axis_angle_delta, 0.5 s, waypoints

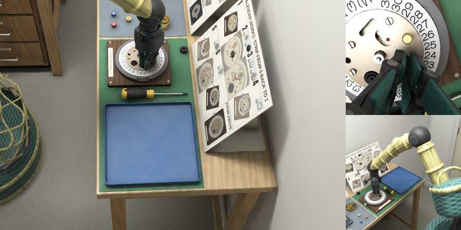R 724 -292 54, -1 -1 -100, 62 -78 0, 8. Camera 477 -1299 1396, 18 50 -85, 97 -23 7

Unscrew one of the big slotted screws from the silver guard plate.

position: 1.4 -0.6 -0.3; rotation: 0.00 0.01 1.00 52.1; gripper: 0.0
